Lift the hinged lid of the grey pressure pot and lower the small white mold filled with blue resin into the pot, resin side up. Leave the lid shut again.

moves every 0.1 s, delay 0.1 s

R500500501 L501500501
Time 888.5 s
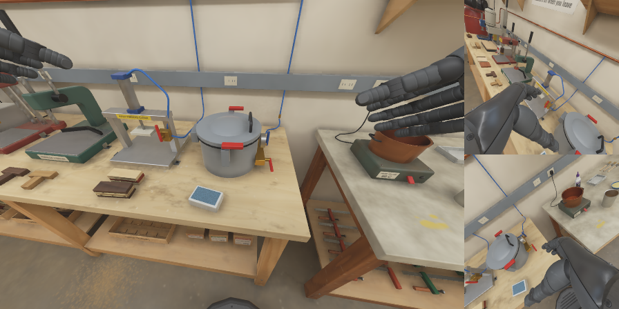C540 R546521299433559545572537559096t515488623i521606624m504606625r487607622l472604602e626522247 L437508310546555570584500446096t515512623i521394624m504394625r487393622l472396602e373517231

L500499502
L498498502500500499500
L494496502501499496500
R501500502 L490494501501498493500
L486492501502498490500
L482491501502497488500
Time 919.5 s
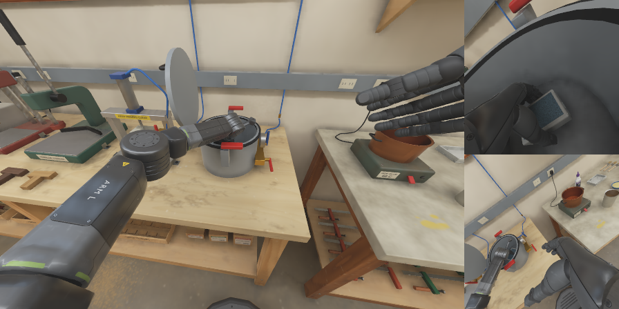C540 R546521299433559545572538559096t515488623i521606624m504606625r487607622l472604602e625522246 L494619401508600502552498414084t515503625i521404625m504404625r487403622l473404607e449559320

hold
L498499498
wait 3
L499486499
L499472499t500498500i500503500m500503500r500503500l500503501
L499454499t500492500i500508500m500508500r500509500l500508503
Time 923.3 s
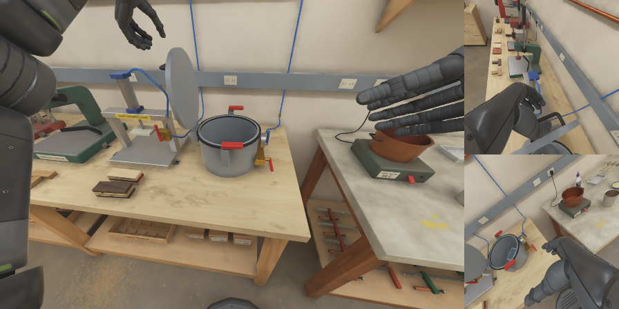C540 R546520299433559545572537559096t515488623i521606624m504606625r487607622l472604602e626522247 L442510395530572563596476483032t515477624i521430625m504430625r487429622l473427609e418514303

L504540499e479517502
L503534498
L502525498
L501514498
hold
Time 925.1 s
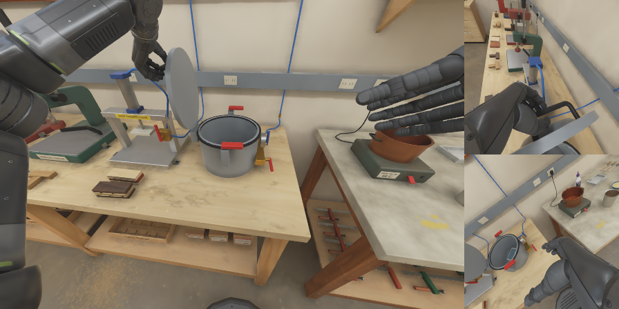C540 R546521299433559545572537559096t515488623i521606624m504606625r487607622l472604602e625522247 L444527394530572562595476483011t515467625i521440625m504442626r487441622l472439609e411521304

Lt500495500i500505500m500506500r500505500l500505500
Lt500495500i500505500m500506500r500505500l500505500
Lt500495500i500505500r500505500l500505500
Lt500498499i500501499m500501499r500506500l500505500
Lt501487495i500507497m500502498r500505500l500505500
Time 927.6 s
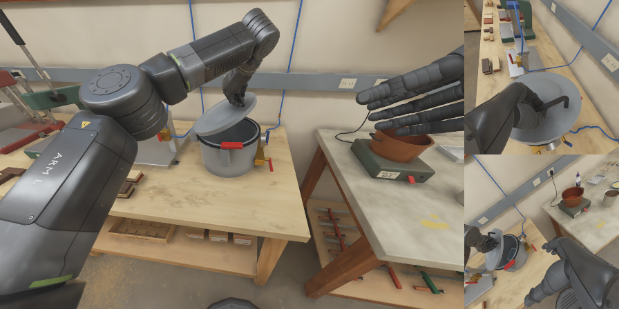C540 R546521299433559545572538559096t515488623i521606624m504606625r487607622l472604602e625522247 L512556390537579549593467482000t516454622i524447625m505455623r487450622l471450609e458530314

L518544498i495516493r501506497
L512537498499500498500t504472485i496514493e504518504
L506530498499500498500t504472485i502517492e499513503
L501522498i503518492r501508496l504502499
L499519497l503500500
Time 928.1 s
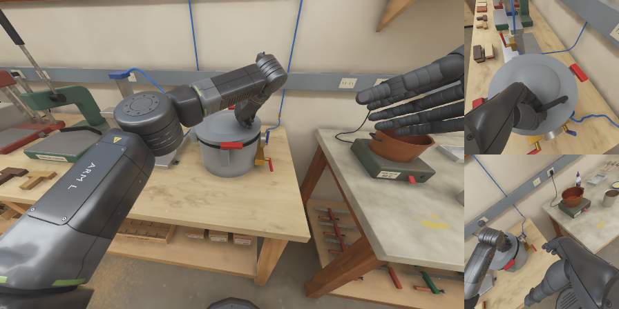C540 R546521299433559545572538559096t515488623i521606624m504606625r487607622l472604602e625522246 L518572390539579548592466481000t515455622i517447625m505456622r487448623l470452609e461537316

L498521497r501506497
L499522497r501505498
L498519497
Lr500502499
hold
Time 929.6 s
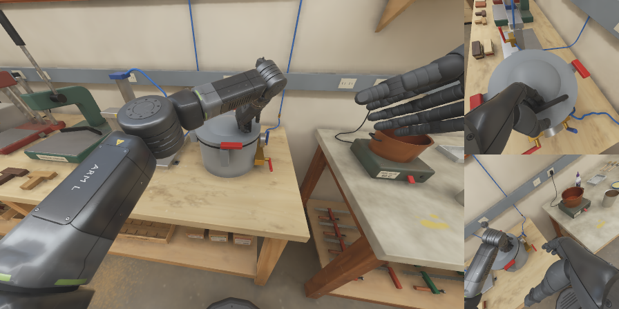C540 R546520299433559545572537559096t515488623i521606624m504606625r487607622l472604602e624522247 L519574390540579547592464482027t515477625i521431626m504438623r488434621l473429609e461538317

Lm499487502r498487500
Lm499487502l502494499
Lm499487502r498489501l499500500
Lm499487503l498504501
L490498500l498505501
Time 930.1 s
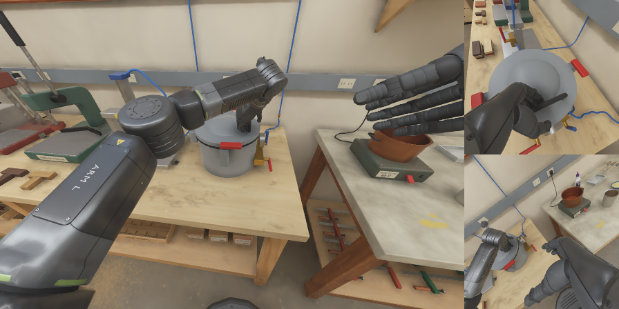C540 R545521299432559545572538559096t515488623i521606624m504606625r487607622l472604602e624522248 L519573390540579547592464482030t515477625i521430626m504433624r488429620l475420607e461538317

L488489498m500487503r498491502l499505501
L486477495t500504500i500495500m500482502r498488501l499500501
L486464493t500510500i500490500m500480500r499485500l500496501
L490455490t500513500i500487500m500491499r501490499l499489500e495473493
L492449488m500500499r502498500
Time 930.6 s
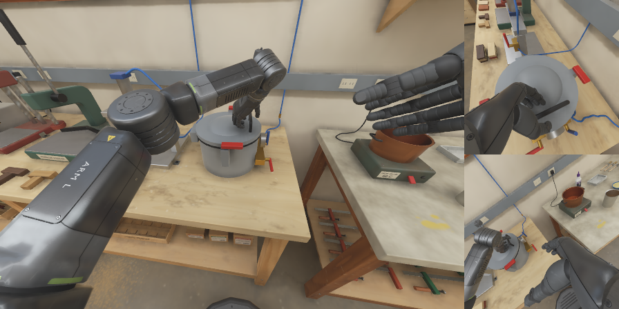C540 R546520299433559545572537559096t515488623i521606624m504606625r487607622l472604602e625522246 L516564387540579547592464483050t515483625i521423626m504412626r486413622l473421609e459532315

L493451488m500505499r502503500l500494500
L493455490r501504500
R497499500 L492464493r500502500
L493474495
L495484496
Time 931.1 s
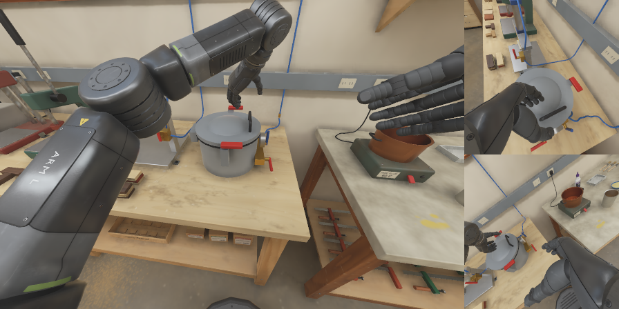C540 R546520299433559545572537559096t515488623i521606624m504606625r487607622l472604602e625522247 L513542383540579547592464483059t515490625i521416626m504415625r488415621l473413609e459522311

L497492498
hold
hold
L499499499
hold
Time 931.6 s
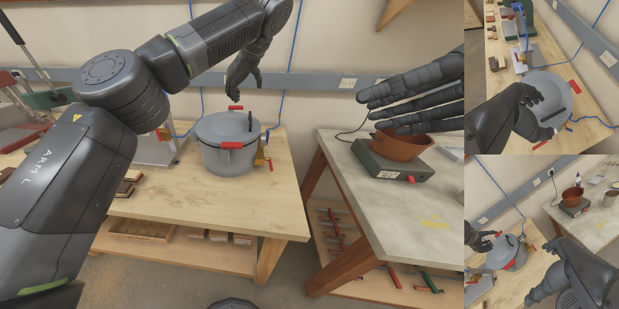C540 R546520299433559545572538559096t515488623i521606624m504606625r487607622l472604602e625522247 L512540383540579547592464483059t515490625i521416626m504415625r488415621l473413609e459521311

hold
hold
hold
hold
hold
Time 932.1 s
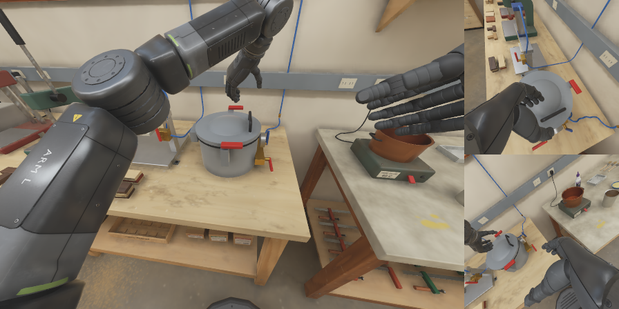C540 R546520299433559545572537559096t515488623i521606624m504606625r487607622l472604602e625522247 L512540383540579547592464483059t515490625i521416626m504415625r488415621l473413609e459521311

hold
hold
hold
hold
hold
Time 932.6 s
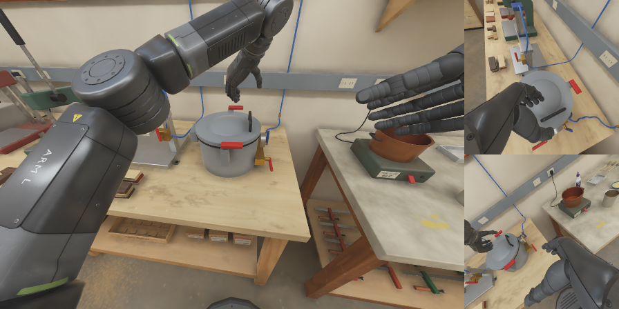C540 R546520299433559545572537559096t515488623i521606624m504606625r487607622l472604602e625522247 L512540383540579547592464483059t515490625i521416626m504415625r488415621l473413609e459521310

done
